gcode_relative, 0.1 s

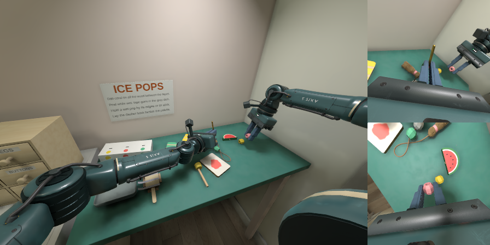R 434 -498 70, 12 24 -96, 94 -33 3, 23. L 501 -340 91, 46 -88 -11, -82 -47 33, 4. Base. Camera 114 -35 399, 81 -33 -48, -38 -92 0

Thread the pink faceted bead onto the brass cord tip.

T1 G91 G1 X5.0 Y10.0 Z7.0 A3.5 B-1.7 C-1.8 S1.4
T2 G91 G1 X0.0 Y0.0 Z0.0 A0.0 B0.0 C0.0 S0.1
